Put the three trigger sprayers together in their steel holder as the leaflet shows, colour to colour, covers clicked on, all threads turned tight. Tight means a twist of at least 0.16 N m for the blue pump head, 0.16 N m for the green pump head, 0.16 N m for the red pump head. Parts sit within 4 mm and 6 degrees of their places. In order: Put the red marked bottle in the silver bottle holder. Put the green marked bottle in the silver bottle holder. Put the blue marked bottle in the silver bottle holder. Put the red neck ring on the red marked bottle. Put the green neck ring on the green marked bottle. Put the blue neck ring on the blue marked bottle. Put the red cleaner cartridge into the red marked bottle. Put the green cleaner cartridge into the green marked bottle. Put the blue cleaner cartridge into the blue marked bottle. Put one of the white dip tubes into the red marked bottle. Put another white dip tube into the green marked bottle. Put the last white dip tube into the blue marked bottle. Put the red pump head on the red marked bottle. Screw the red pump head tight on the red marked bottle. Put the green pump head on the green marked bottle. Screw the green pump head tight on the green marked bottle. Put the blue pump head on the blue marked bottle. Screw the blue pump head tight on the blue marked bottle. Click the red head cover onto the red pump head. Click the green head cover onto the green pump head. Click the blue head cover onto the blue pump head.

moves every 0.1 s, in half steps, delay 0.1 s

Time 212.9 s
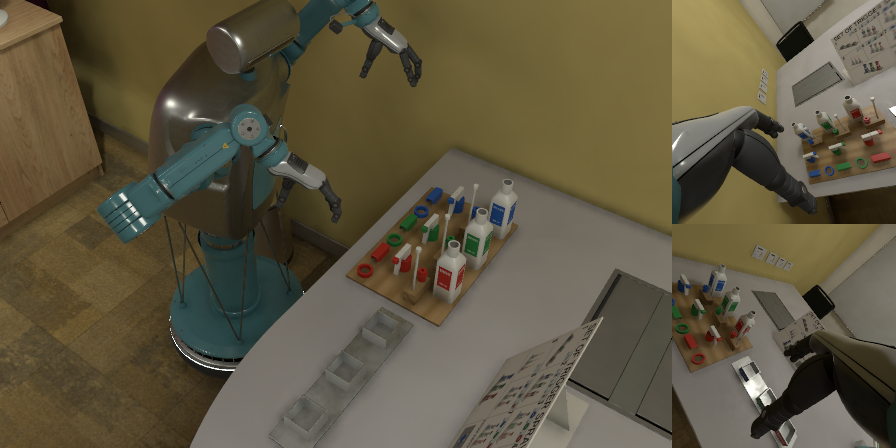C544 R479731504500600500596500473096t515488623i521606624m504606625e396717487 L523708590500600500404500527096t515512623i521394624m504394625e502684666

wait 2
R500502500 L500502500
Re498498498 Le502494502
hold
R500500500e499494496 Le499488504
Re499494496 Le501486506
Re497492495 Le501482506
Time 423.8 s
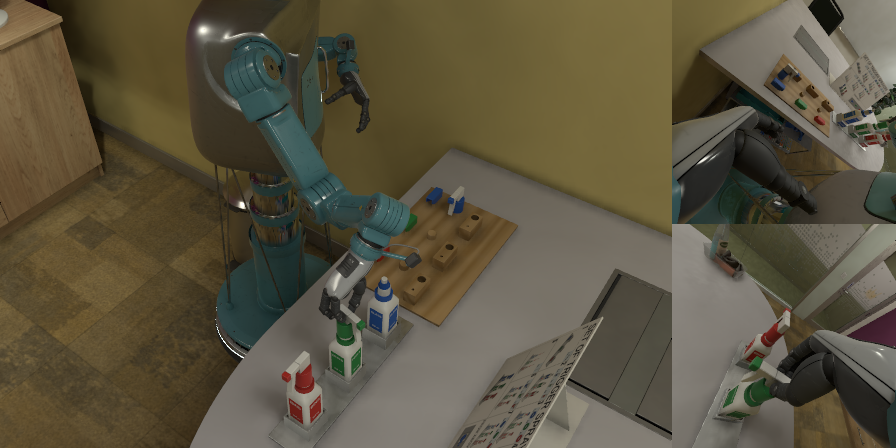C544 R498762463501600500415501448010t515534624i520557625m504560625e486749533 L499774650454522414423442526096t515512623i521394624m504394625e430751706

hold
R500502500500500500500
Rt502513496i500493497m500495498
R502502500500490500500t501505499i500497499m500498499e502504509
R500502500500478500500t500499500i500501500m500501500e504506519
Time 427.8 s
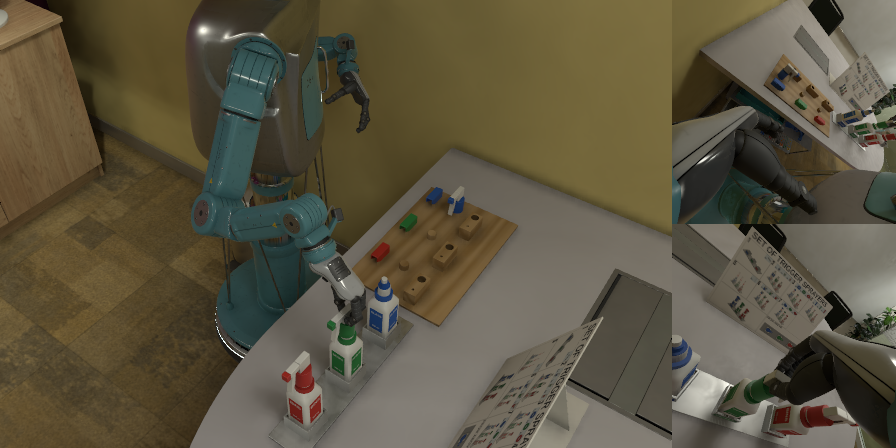C544 R498762464500600500559500419010t515535624i522558625m505560625e430748518 L499774650454522414423442526096t515512623i521394624m504394625e430751706

R500502498500604500500
R500502498500602500500
R499502496500600500500
R499502496500586502500e620516532
R500502498502566502500e633518559
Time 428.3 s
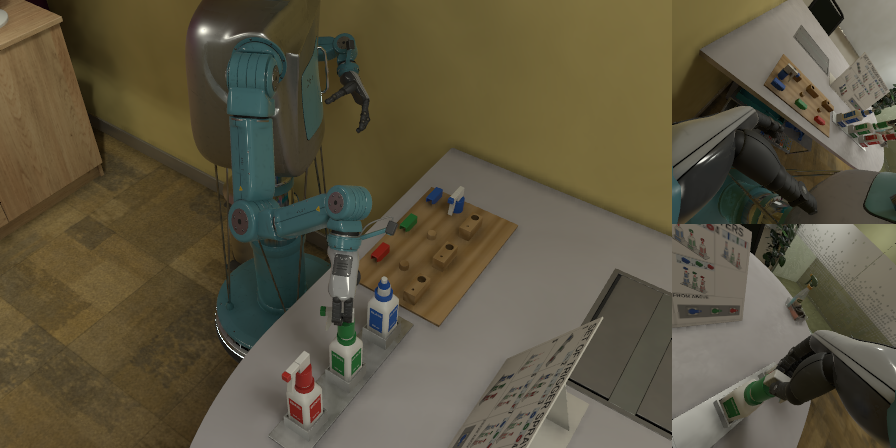C544 R498762463501600499471499404010t515535624i522558625m505560626e449753520 L499774650454522414423442526096t515512623i521394624m504394625e430751706

R501502504502556502500e621504555
R500504502502558502500e604488541
R498504500502574502500e612468531
R500502500502582502500e612452523
R502502500502554502500
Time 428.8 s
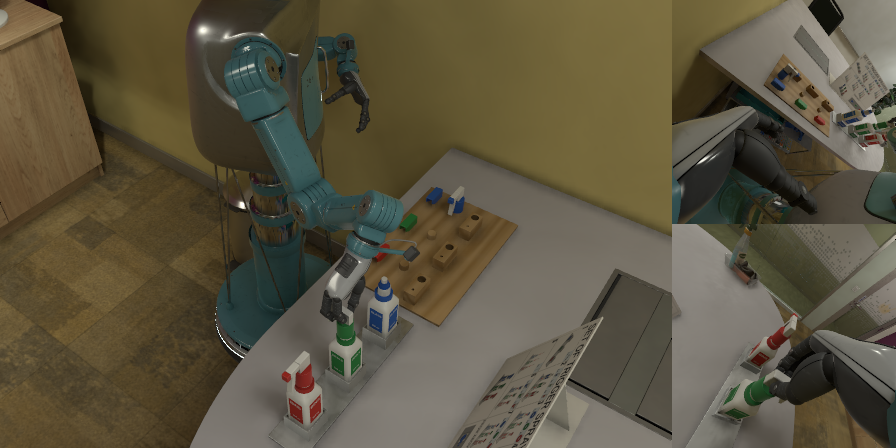C544 R497762463501600500421501439009t515535624i522558625m505560626e481752532 L499774650454522414423442526096t515512623i521394624m504394625e430751706

hold
R498502500
R500502500500500500500
hold
R502502500500498500500t502512497i499493498m500495498e507500507
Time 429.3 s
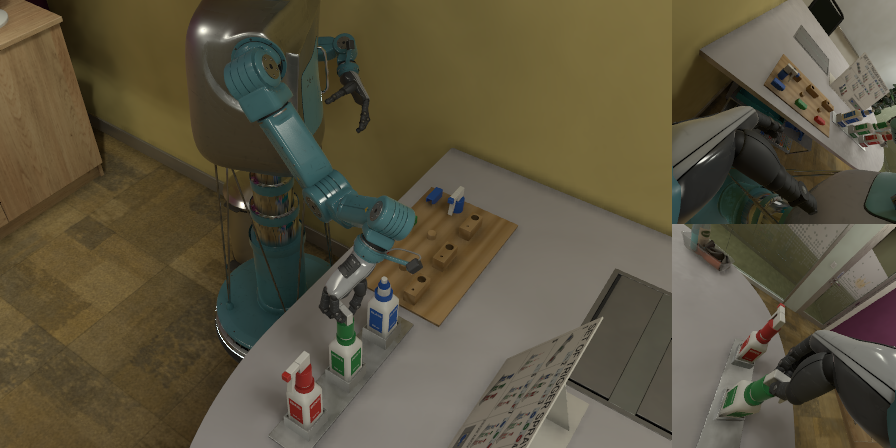C544 R498763463500600500412500452009t515535624i522558625m505560626e489747533 L499774650454522414423442526096t515512623i521394624m504394625e430751706

R500502500500488500500t501503499i500498499m500498499e509502516
R500502500500476500500t500499500i500501500m500501500e506506522
R500502500500468500500t500499500i500501500m500502500
R502496500500468500500t499499500i500502500m500503500
R500472498500480500500t500498500i500502500m500503500
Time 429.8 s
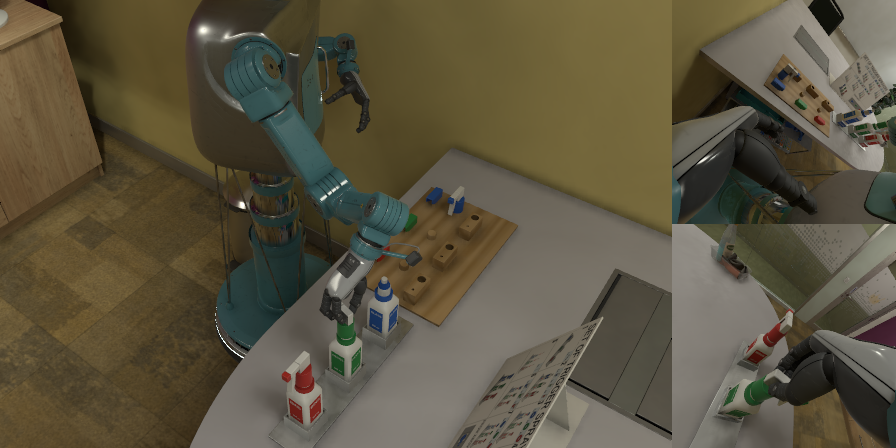C544 R498763463500600500422500437013t516533625i522560625m505562625e490749537 L499774650454522414423442526096t515512623i521394624m504394625e430751706

R500454498500484500500t500495500i500505500m500505500
R500464500500452500500m500503500
R502488502500418500500
R502500502500400500500
R500500500500398500500
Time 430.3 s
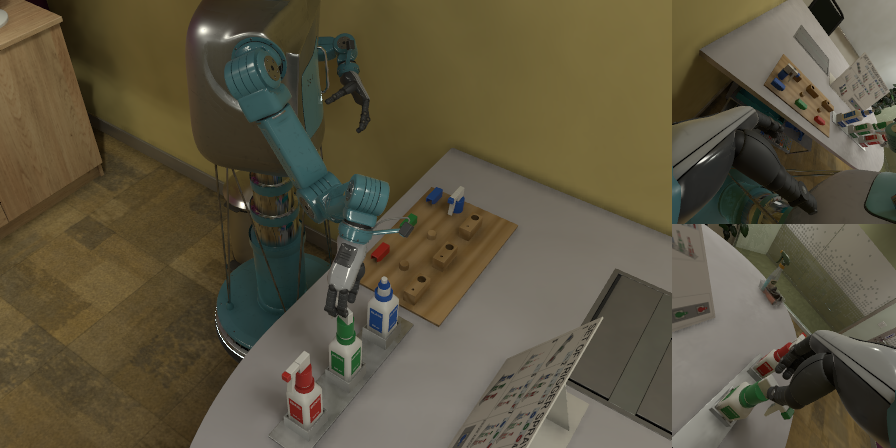C544 R498756463500600500459500409023t515528625i522565625m505566625e485752537 L499774650454522414423442526096t515512623i521394624m504394625e430751706

R500500500500398500500e438522485
R500500502500396500500
R500500502500396500500e434506462
R500500502500398498500
R498500502502398498500
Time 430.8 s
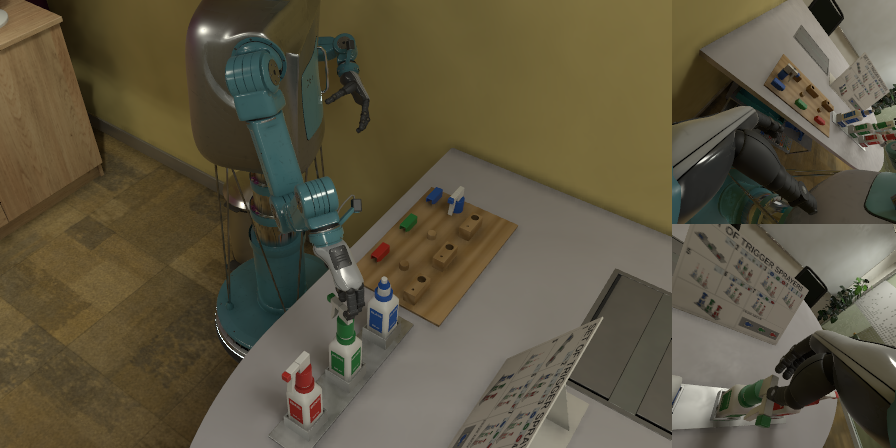C544 R498756464499600499551500414023t515528625i522565625m505566625e469757533 L499774650454522414423442526096t515512623i521394624m504394625e430751706

R498500500502396498500e439478439
R498500500502396500500e407464426
R498500502502398500500e388446418
R498500502502398498500e393426415
R498502502502398498500e415408416
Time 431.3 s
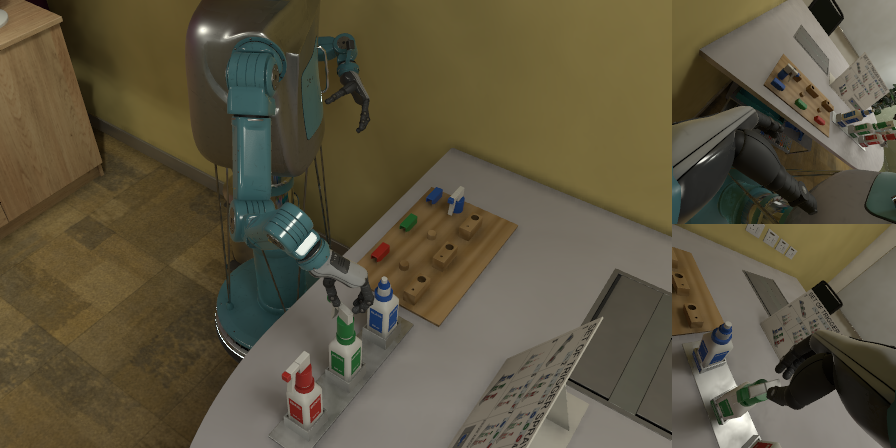C544 R498756464499600499600501491023t515527625i522565625m505566625e448749516 L499774650454522414423442526096t515512623i521394624m504394625e430751706

R498502500502398498500e443392417
R496506499502408500500t500506500i499496500m499496500e477398430
R496528497502444500500t500507500i499495500m499495500
R498546498502482500500t500507500i500494500m500495500
R500534500502506500500t500506500i500494500m500494500
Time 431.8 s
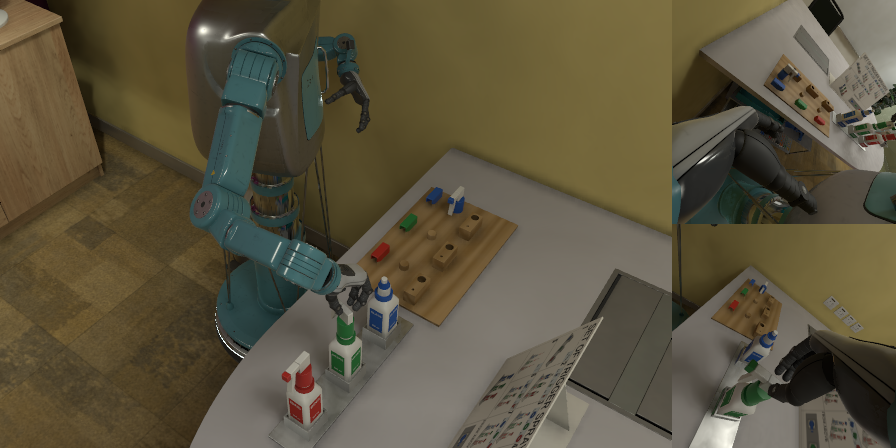C544 R498760464500600500580500559014t515533625i521561626m504562625e436727498 L499774650454522414423442526096t515512623i521394624m504394625e430751706

R498512500500518500500t500506500i500494500m500494500
R498502500500532500500t500505498i500497499m500499499
R500504500500548500500t501512496i500495498m500498498
R502504500500572500500t503518493i499493496m501495497
R500504498500594500500t504518493i499491496
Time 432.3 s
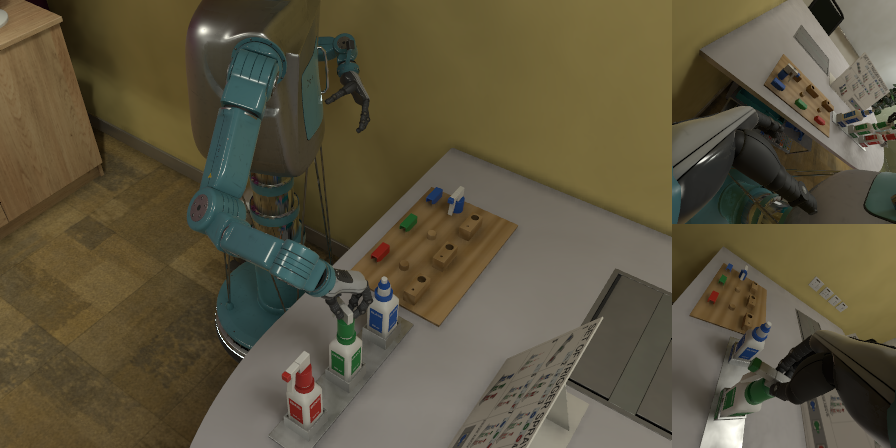C544 R498762464500600500594500534010t514534625i521558626m504561626e433733502 L499774650454522414423442526096t515512623i521394624m504394625e430751706

R500502498500604500500m500493497
R500502498500604500500t503516494
R502502498500604500500
R502502498500604500500
R500502498500604500500
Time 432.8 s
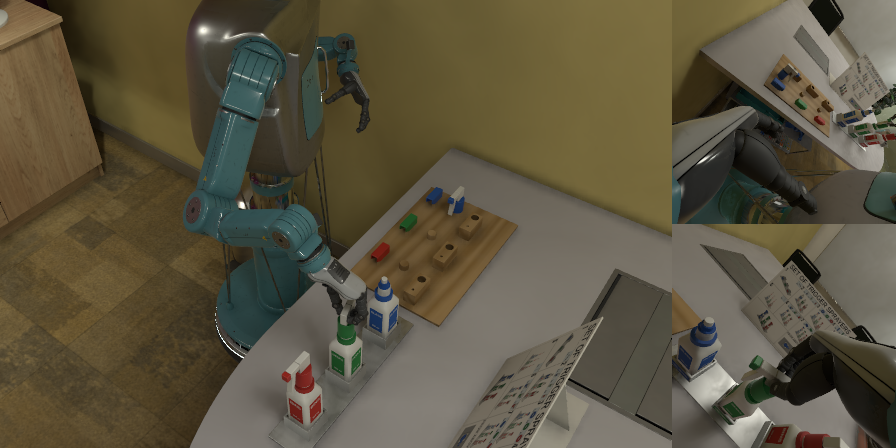C544 R498763464499600500584501445009t514535624i521558625m504560625e427744515 L499774650454522414423442526096t515512623i521394624m504394625e430751706

R500502498500604500500
R500502498500604500500
R500502498500604500500
R500502498500604502500
R499502496500600502500e604512511
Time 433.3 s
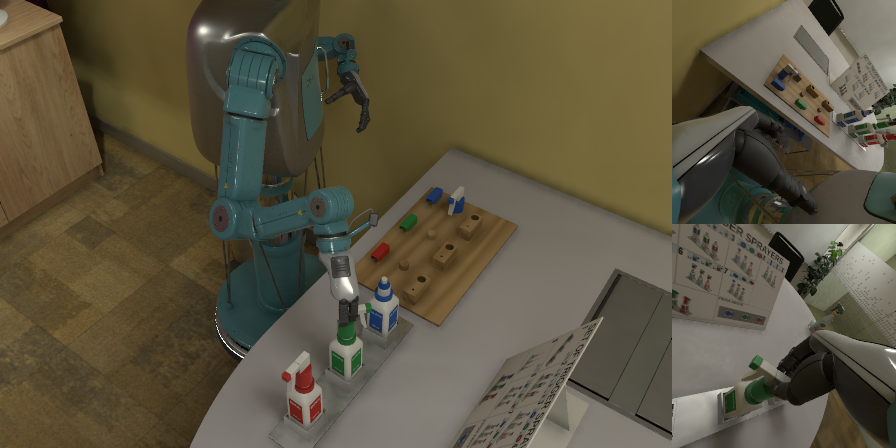C544 R498763463501600500504500400009t514535624i521558625m504560625e439751519 L499774650454522414423442526096t515512623i521394624m504394625e430751706

R499502496500584502500e631524547
R500502500500566502500e638520565
R499502504502558502500e621504555
R500504502502568502500e614482541
R498504500502586502500e624458531
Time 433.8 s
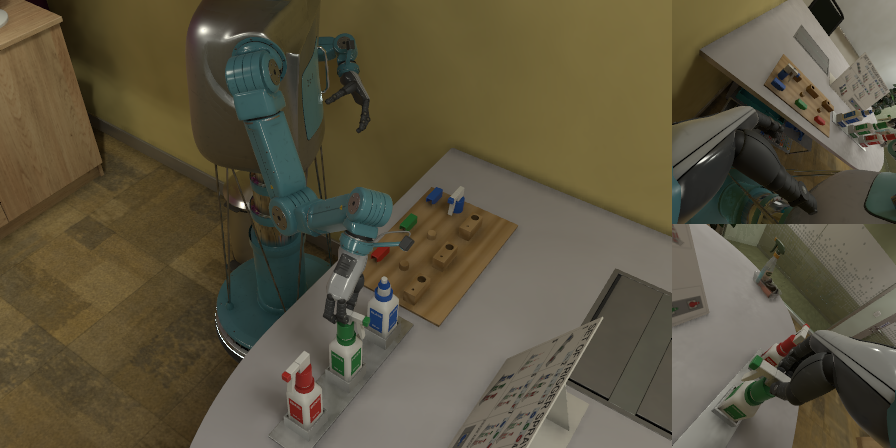C544 R498763463501600500439500421009t514535624i521558625m504560625e470755529 L499774650454522414423442526096t515512623i521394624m504394625e430751706

R500502502502574502500e602454521
R504502503502538502500t504517495
hold
hold
hold
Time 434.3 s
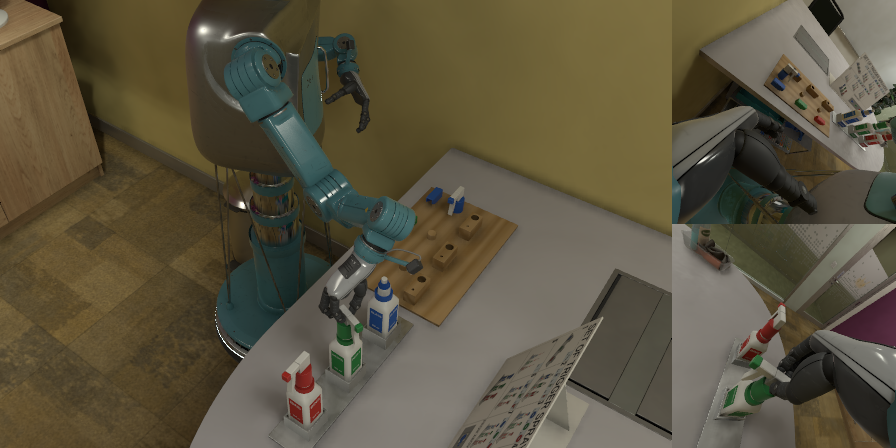C544 R498763463500600500412500452009t515535625i521558625m504560625e489747533 L499774650454522414423442526096t515512623i521394624m504394625e430751706

hold
R500502500500490500500t502509498i500495499m500497499e505504513
R500502500500478500500t500499500i500499500m500499500e505508524
R500502500500468500500i500501500m500501500
R500498500500466500500t499499500i500501500m500502500
R500476500500478500500t500499500i500502500m500503500
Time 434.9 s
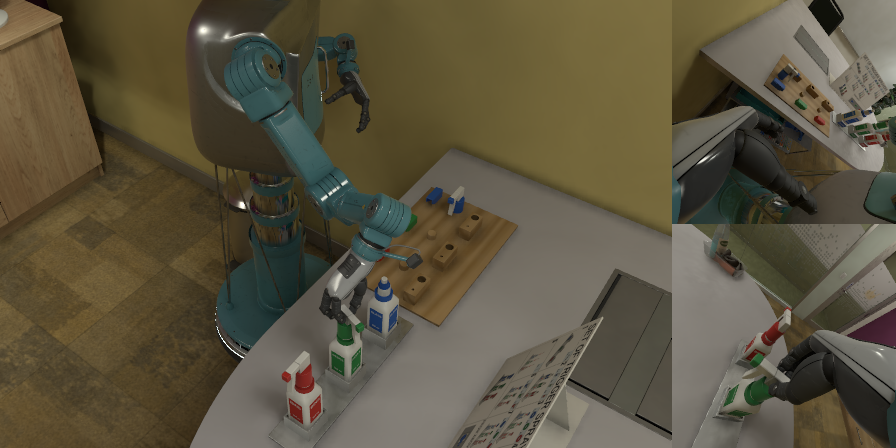C544 R498763463500600500420500440012t515533625i521559626m504560625e489749536 L499774650454522414423442526096t515512623i521394624m504394625e430751706

R502454498500484500500t500498499i500502499m500504500
R502462498500458500500t500494499i500505499m500504500
R500486500500422500500t500495500
R500500502500402500500t500497500
R500500502500398500500i500501501
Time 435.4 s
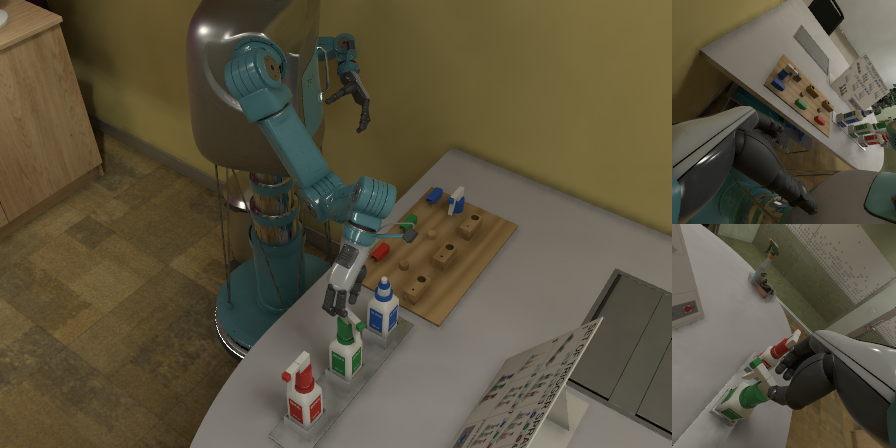C544 R498756463500600500449500414022t515528624i521565625m504566625e485752536 L499774650454522414423442526096t515512623i521394624m504394625e430751706

R502500502500398500500
R500500502500400500500e439516478
R500500502500400498500e432508464
R500500500500398498500
R498500500502398500500
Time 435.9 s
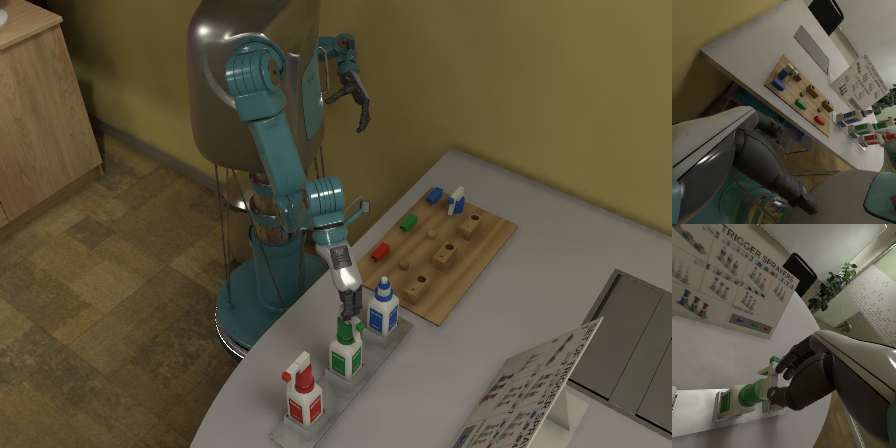C544 R498756464500600500539500408023t515528624i521566626m504566625e469757533 L499774650454522414423442526096t515512623i521394624m504394625e430751706

R498500502502398500500
R498500502502398498500e422470433
R498500500502398498500e391454421
R496502499502398500500e388432416
R498500502502400498500e409412416
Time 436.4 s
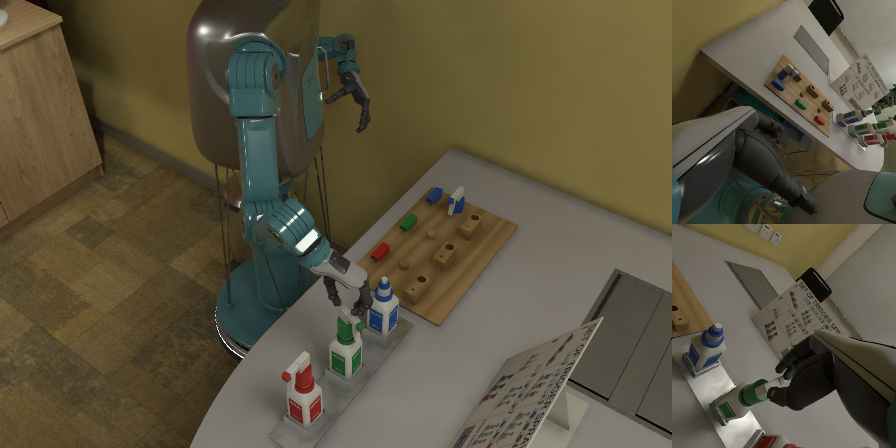C544 R498756464499600499597501477023t515528624i521566626m504566625e450751517 L499774650454522414423442526096t515512623i521394624m504394625e430751706

R498500502502400498500e433396417
R498504500502406498500e468398428
R496528497502442500500
R498546498502480500500
R500536500
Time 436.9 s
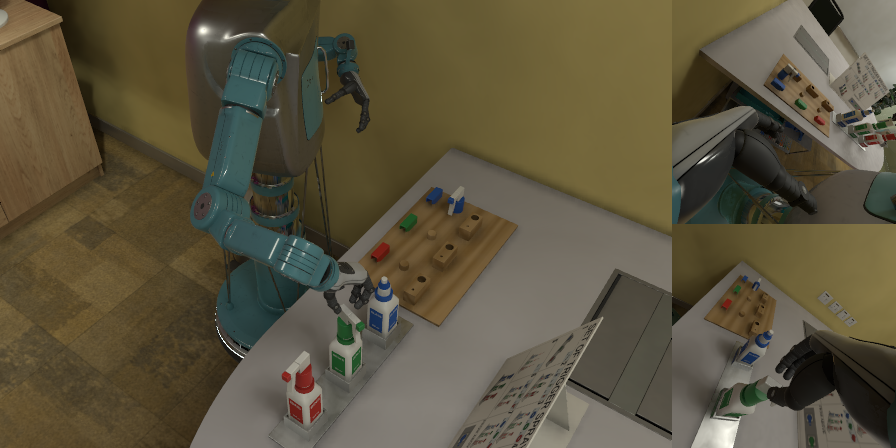C544 R498758464500600500583500555023t515528624i521566626m504566625e436729499 L499774650454522414423442526096t515512623i521394624m504394625e430751706

hold
R498502500
Rt500503500i500496500m501497500
Rt500505500i500494500m501495500
Ri500494500m500495500
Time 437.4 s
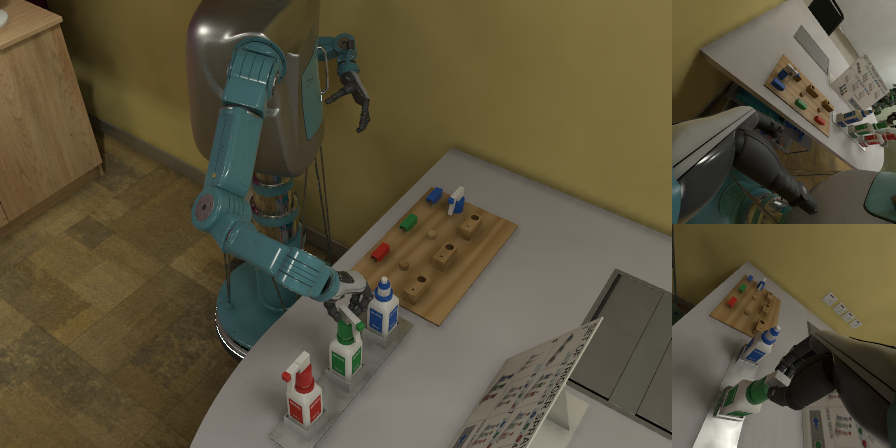C544 R498763464500600500583500556020t515529624i521564626m504564625e436730500 L499774650454522414423442526096t515512623i521394624m504394625e430751706

Rt500504500i500493500m500495500
Rt500504500i500494500m500495500
Rt500499500i500498499m500495500
Rt500507498i500494498m500498499
Rt502521492i499486494m500496497
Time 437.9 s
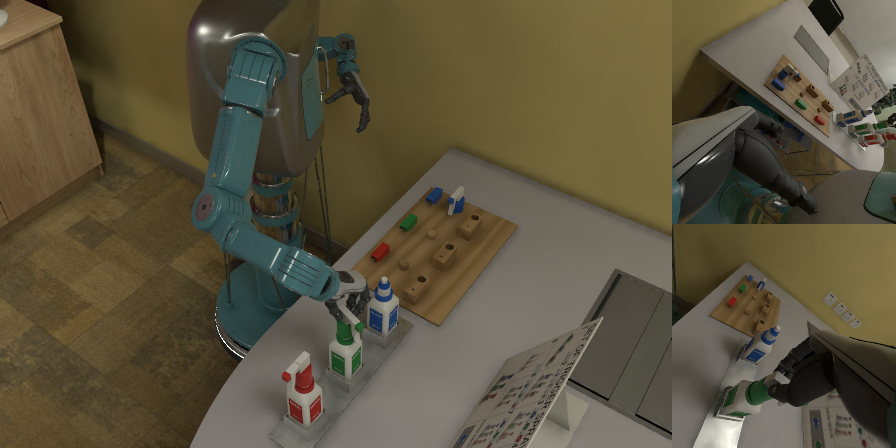C544 R498763464500600500583500556012t515531625i521557626m504558626e436730500 L499774650454522414423442526096t515512623i521394624m504394625e430751706

Rt504532486i498479491m500492495
Rt504534484i498478489m501490495
R500500500500506500500i496478489
R502500500500536500500m500489495
R502500500500570500500
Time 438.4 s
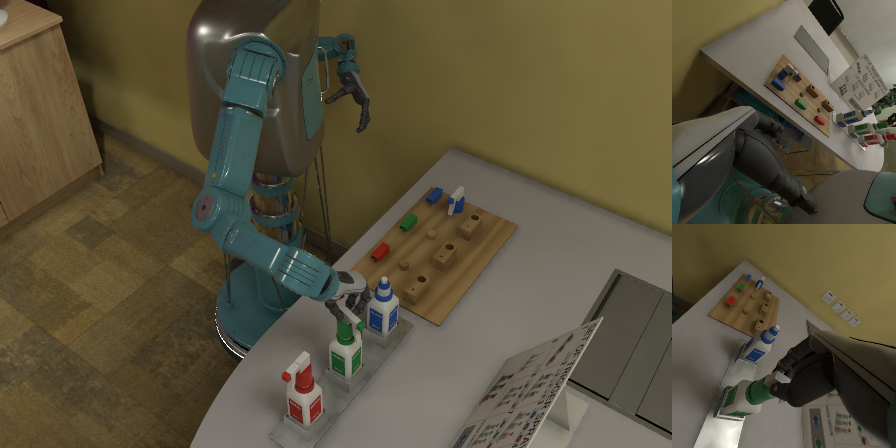C544 R498763464500600500586500552008t514534624i522556625m505559625e436731500 L499774650454522414423442526096t515512623i521394624m504394625e430751706

R500500500500588500500t506533485
R500500498500592500500
R502500498500594500500
R502500498500594500500
R500500500500592500500
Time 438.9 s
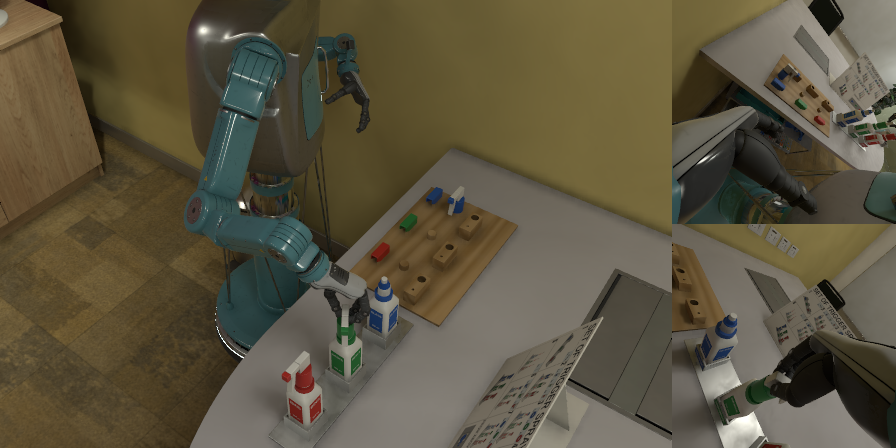C544 R498763464500600500596501474008t514534624i522555625m503559625e428742512 L499774650454522414423442526096t515512623i521394624m504394625e430751706

R500500500500592500500
R500500498500592500500t508533484i498479490
R502500498500590500500e545528519
R500500498500572500500t512533484i498481491m501485493
R498500498498552500500
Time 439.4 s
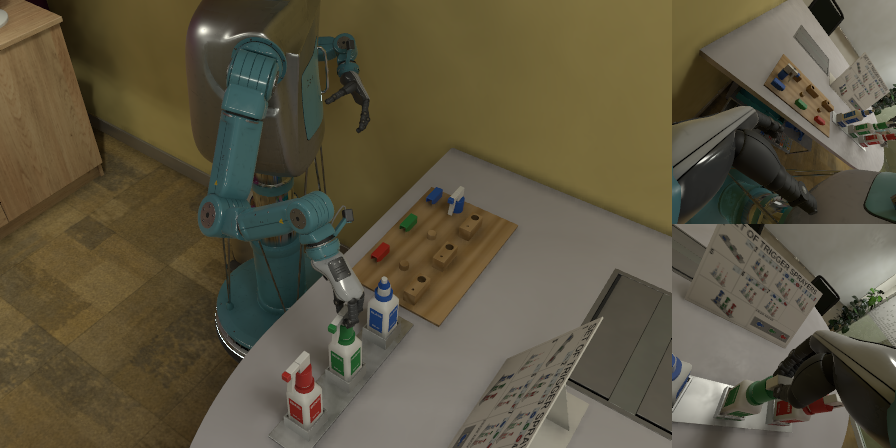C544 R498763464500600501547500412009t508534623i520553624m503562626e433750519 L499774650454522414423442526096t515512623i521394624m504394625e430751706

R498500498500532500500t516534484i499484492
R500500500500518500500
R498500500500510502500t518535484
Rt520535484i501486494
R498500500502504500500
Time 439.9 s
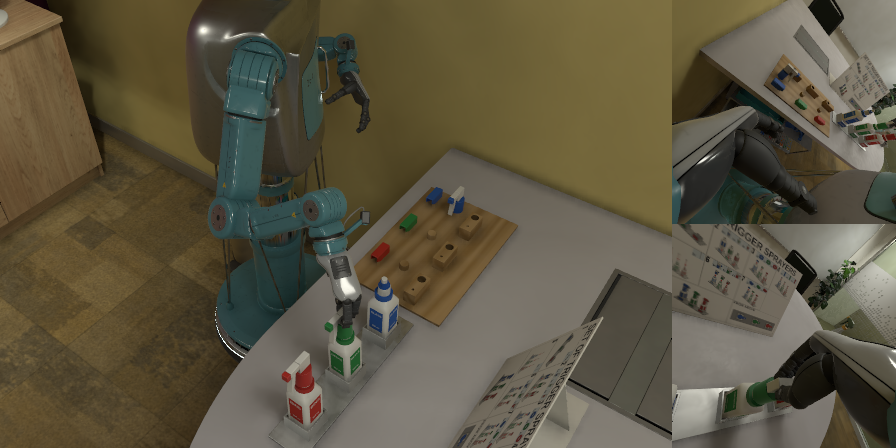C544 R498763463500600500528500404009t505533623i517551624m503562626e438752520 L499774650454522414423442526096t515512623i521394624m504394625e430751706

Rt522536483i502487494
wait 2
Rt513519495i502493497m501491497
Rt499500500i500500501m500499500
Rt500499500i499501500m500501500
Rt501499500i499502500m499502500
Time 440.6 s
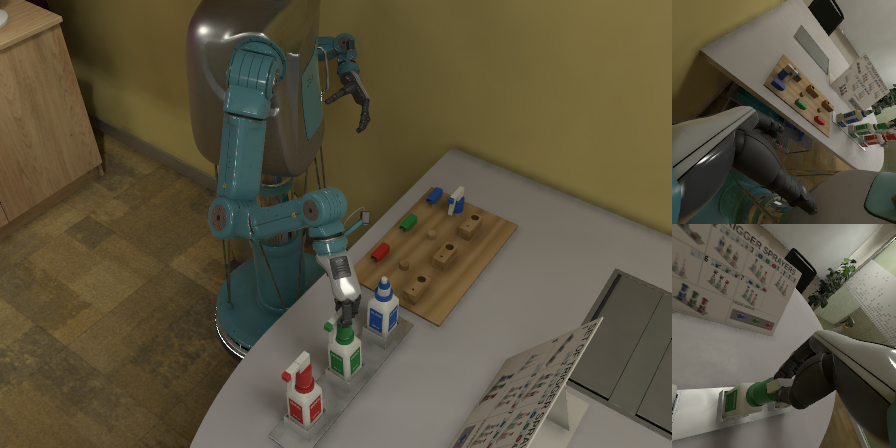C544 R498763463500600500527500404011t503531623i517552625m504562626e438752520 L499774650454522414423442526096t515512623i521394624m504394625e430751706

Rt502499500i499503500m500503500
Rt502498500i499503500m500503500
Rt507493500i500513500m500508499
Rt510490501i501520500m500510500
Rt508493501i503515501m501506500
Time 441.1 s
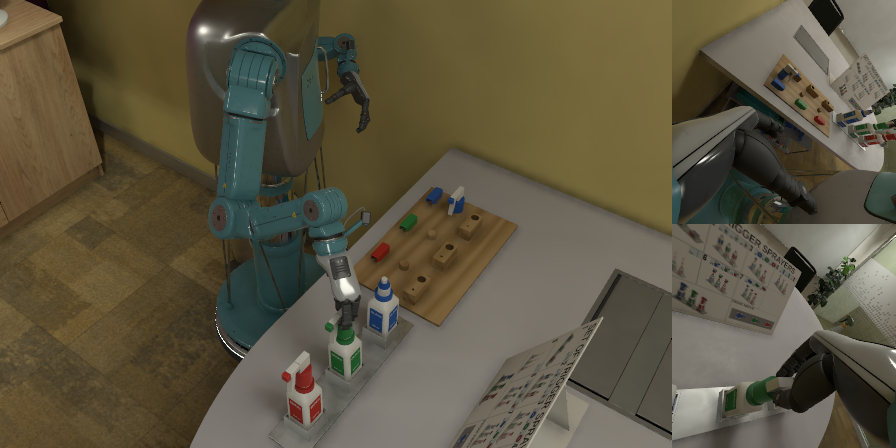C544 R498763463500600500527500404025t508526623i516561624m503569625e438752520 L499774650454522414423442526096t515512623i521394624m504394625e430751706

Rt505498501i503506501
Rt502501500i503500501m501499500
Rm500498500
Rt501501500
Ri501500500
hold
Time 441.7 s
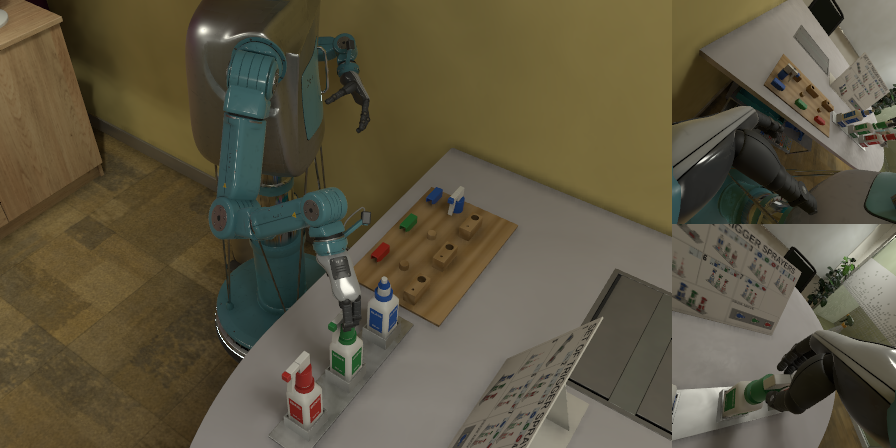C544 R498763463500600500527500404034t515522624i521571626m504572626e439752520 L499774650454522414423442526096t515512623i521394624m504394625e430751706

hold
R503484507
R511468516
R528464544
R542470574
R551482592500494500500
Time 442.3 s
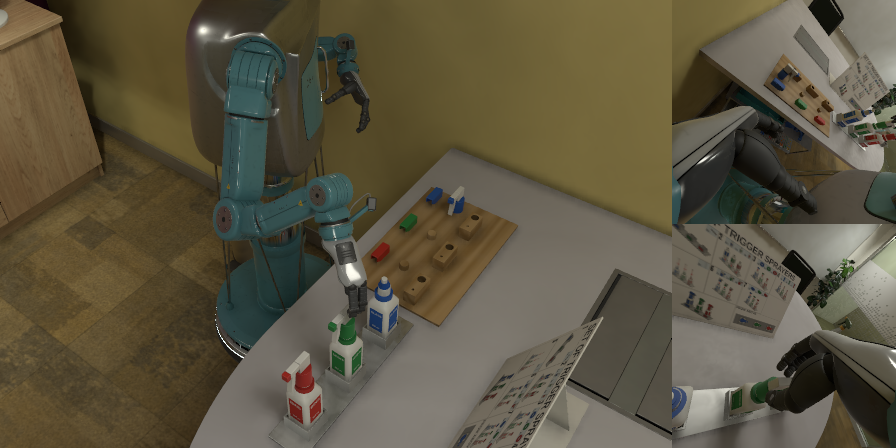C544 R502757470500600500527500404034t515522624i521571626m504571626e441751519 L499774650454522414423442526096t515512623i521394624m504394625e430751706

R556494597500488500500
R556502597500484500500
R556504597502482500500t500503500i500497500m500497500e528502502
R558508597502482500500t501505499i500496499m500498499e509468455
R558512597502484500500t501515496i499489497m500494498e507440424
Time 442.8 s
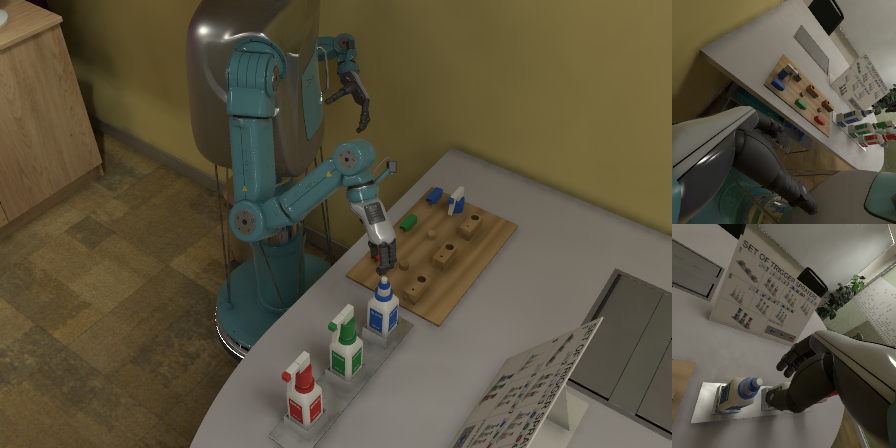C544 R517756496500600500538500408031t515524624i521570626m504570626e450754521 L499774650454522414423442526096t515512623i521394624m504394625e430751706

R554518597502484500500t500502500i500498500m500499500e526440434
R552522594502484498500t501509498i500494499m500496499e547456459
R554526595502484498500t499494502i500504501m500501501e559472479
R554528595502484500500i500504501e567486499
R554526595502484500500e572498517
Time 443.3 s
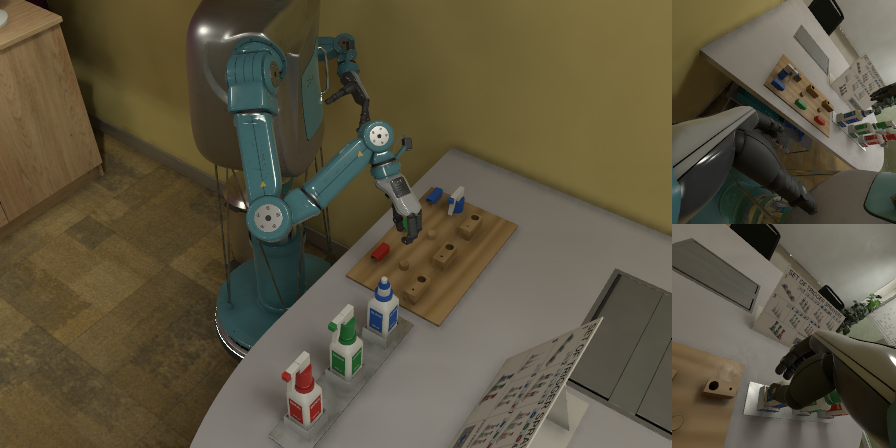C544 R531762521500600499551499414020t515531623i521565625m504567625e459742508 L499774650454522414423442526096t515512623i521394624m504394625e430751706

R554526595502484498500e569510534
R554528595502482498500e564520548
R554528595502482500500e560524557
R554528595502484500500e559522563
R554528595502484498500e554516564
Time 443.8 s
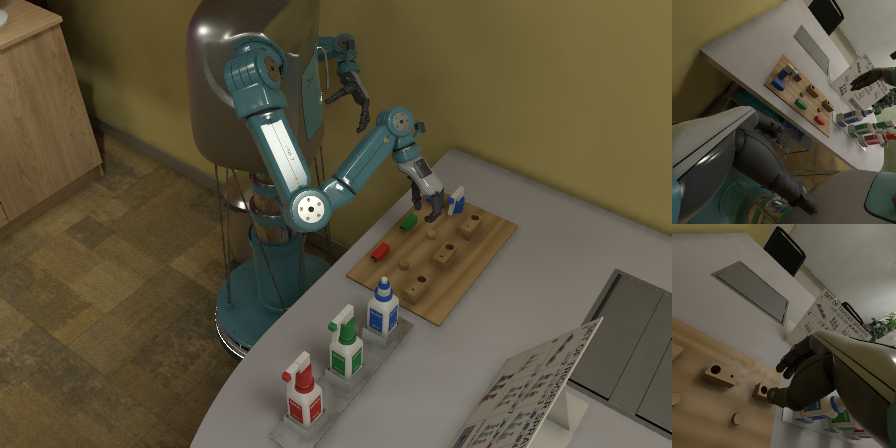C544 R546769547499600500563500423026t515526624i521568625m504568625e477745518 L499774650454522414423442526096t515512623i521394624m504394625e430751706

R554528595500484498500
R554526595500484498500
R554528595500484498500
R552528594502482500500
R553528592502482500500
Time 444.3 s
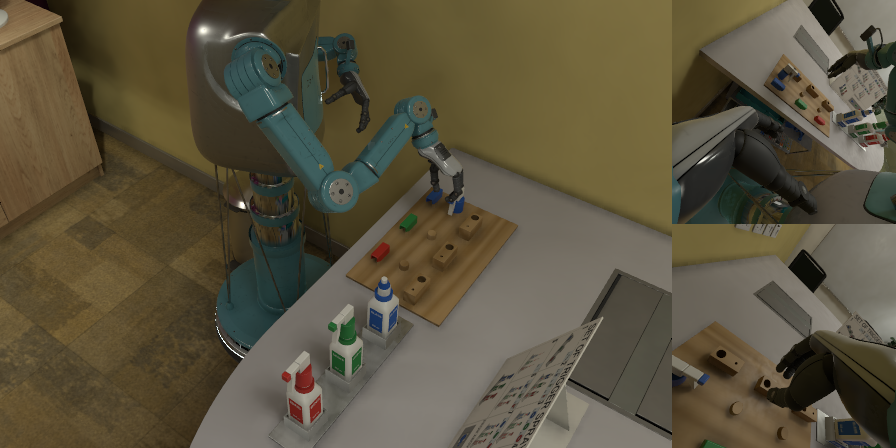C544 R560777572500600499574500433026t515526624i521568625m504568625e491748536 L499774650454522414423442526096t515512623i521394624m504394625e430751706

R553530592500484498500e541488568
R551536590500490498500
R548544583502494498500
R534552562
R521554537
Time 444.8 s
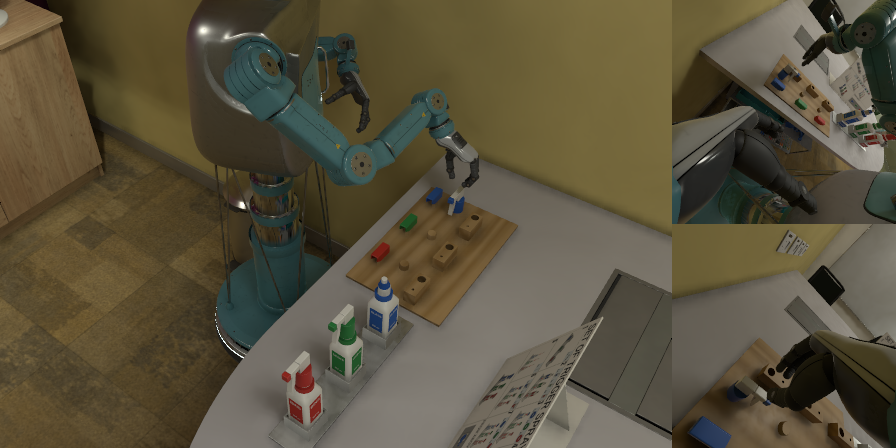C544 R574786595499600500581500441026t515526624i521568625m504568625e501745556 L499774650454522414423442526096t515512623i521394624m504394625e430751706

R509538514
R504518503
R500506500
hold
hold
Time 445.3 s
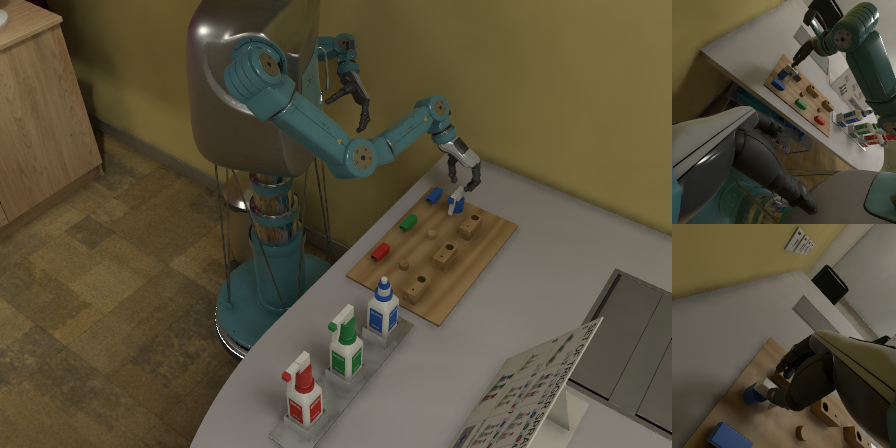C544 R576793599500600500581500441026t515526624i521568625m504568625e502745563 L499774650454522414423442526096t515512623i521394624m504394625e430751706

hold
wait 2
R498518498
R498534498
R498540500
R500536502e504496503
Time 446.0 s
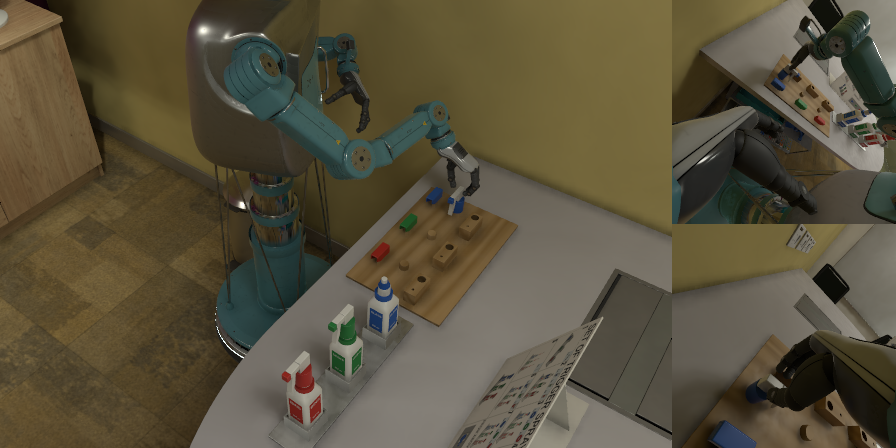C544 R576798598500600500581500441026t515526624i521568625m504568625e501746563 L499774650454522414423442526096t515512623i521394624m504394625e430751706

R500524500
hold
R500502500
Rt500504500i500497500m500497500
Rt500506500i500495500m500495500
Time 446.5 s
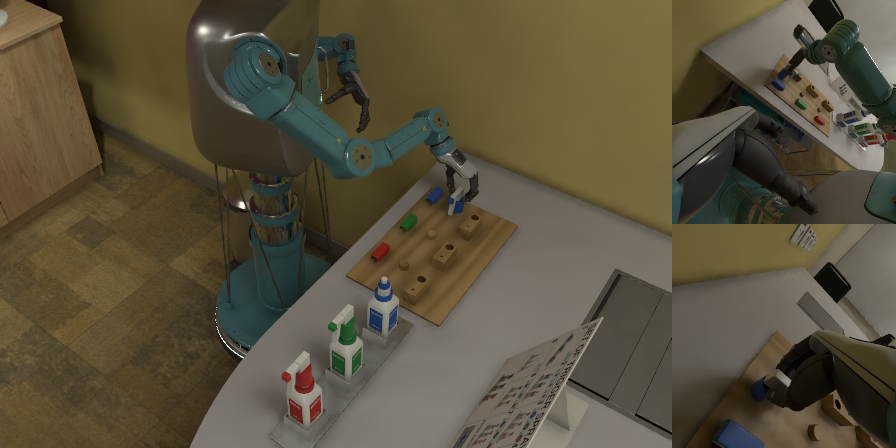C544 R576802598500600500581500441026t515526624i521568625m504568625e501746563 L499774650454522414423442526096t515512623i521394624m504394625e430751706

Ri500495500m500495500
Rt500505500i500495500m500495500
Rt500504500i500495500m500495500
Rt500504500i500494500m500495500
Rt500499500i500498500m500495500
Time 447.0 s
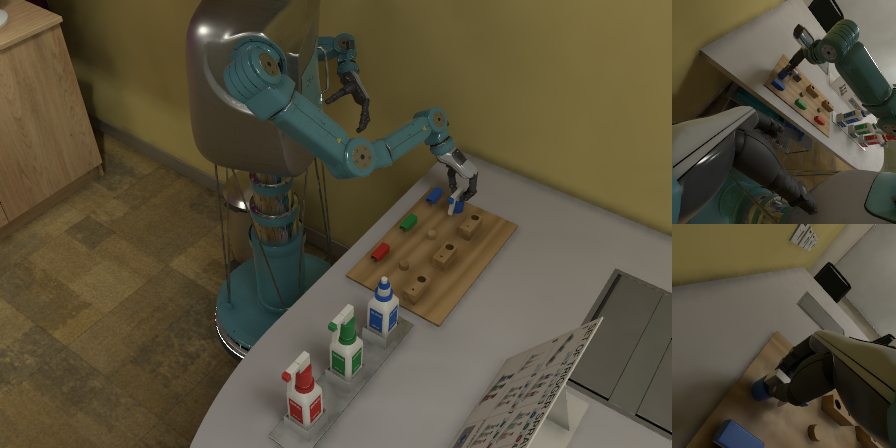C544 R576802598500600500581500441012t515533625i521560626m504560626e501745563 L499774650454522414423442526096t515512623i521394624m504394625e430751706

Rt501504499i500498499m500499499
Rt501509497i500496498
Rt501513496i500494498m500499499
Rm500497499
Ri499493498m500496498
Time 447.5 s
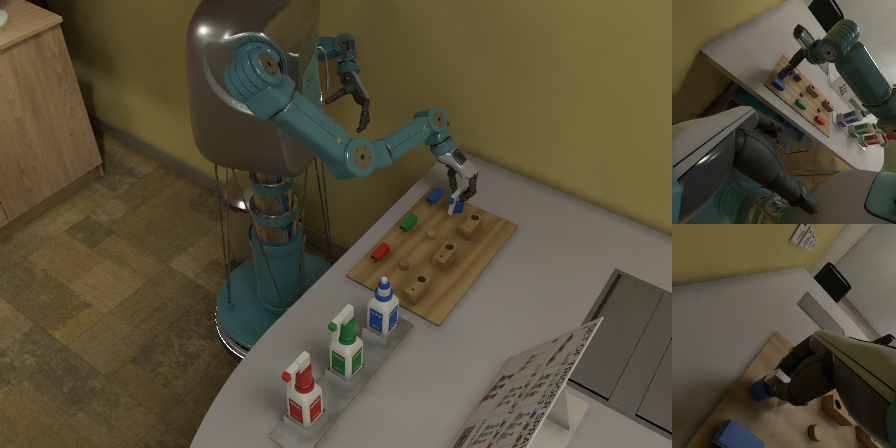C544 R576802598500600500581500441010t515535624i521559626m504560626e501745563 L499774650454522414423442526096t515512623i521394624m504394625e430751706

Rt501510497
hold
hold
R500490500
R500478500
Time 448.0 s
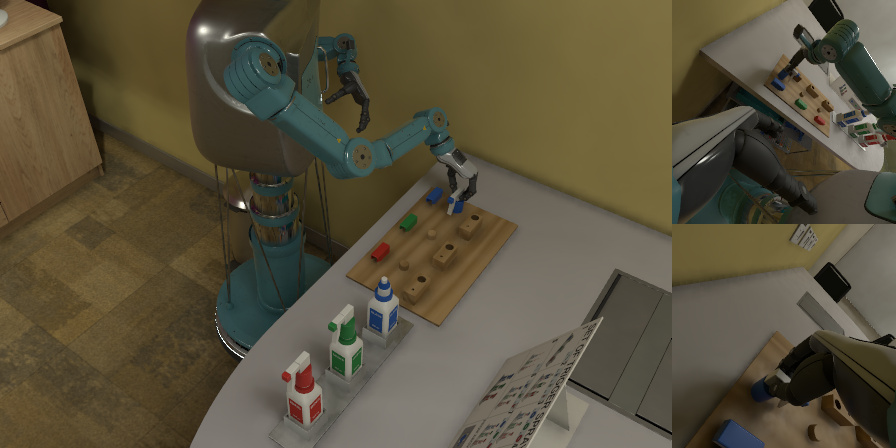C544 R576802598500600500581500441010t515535624i521559626m504559625e501746563 L499774650454522414423442526096t515512623i521394624m504394625e430751706

R500466500
R499456496
R492440480
R479430461
R466436436e488502428
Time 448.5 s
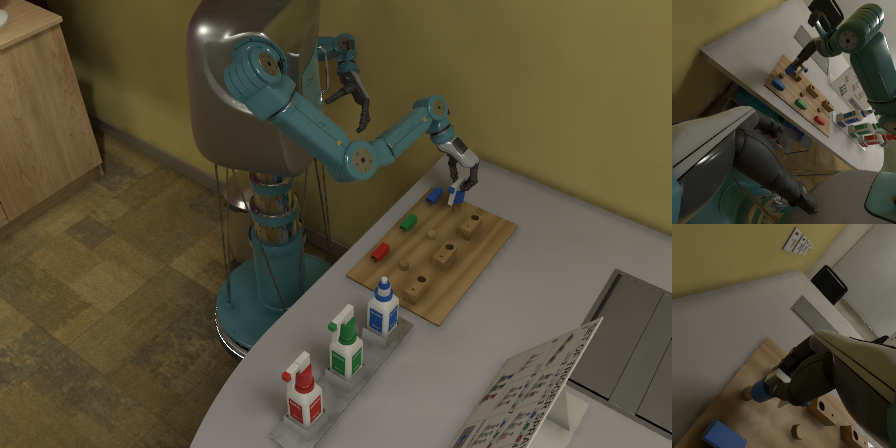C544 R574790596500600501581500441010t515535624i521559626m504559625e502745559 L499774650454522414423442526096t515512623i521394624m504394625e430751706

R457450420e479504414
R453460409e467504410
R450464406e459500412
R450466404e454494413
R450468404
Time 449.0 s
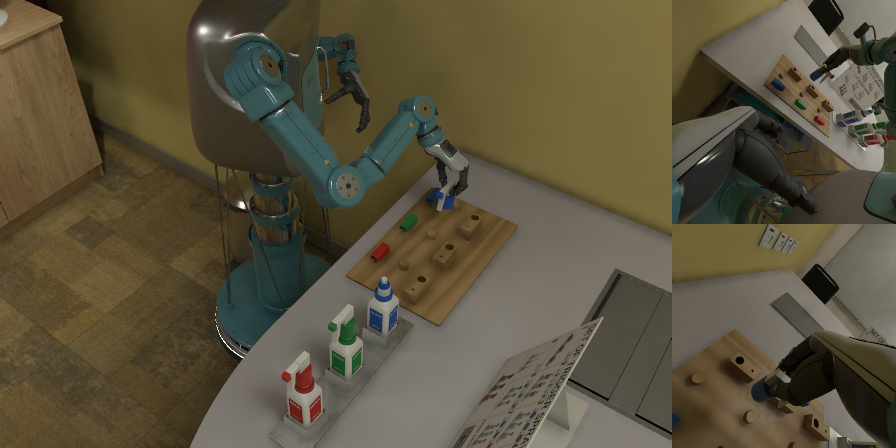C544 R562777574501600501581500441010t515535624i521559626m504559625e495746538 L499774650454522414423442526096t515512623i521394624m504394625e430751706

R450468406
R450466406
R450466406
R452466407e439462420
R452466407498498502500e434452421
